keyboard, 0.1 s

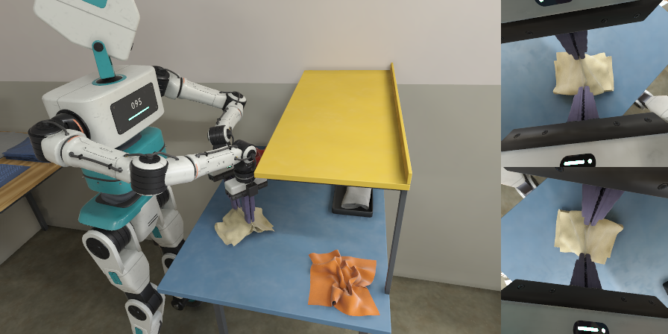R -69 764 928, -2 100 3, 85 0 52, 3. L -118 765 1007, 12 97 -20, -85 -1 -53, 2. Base. Camera 841, -4 52 85, 100 9 0

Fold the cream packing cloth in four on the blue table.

R> r5 x3 L> r4 x2
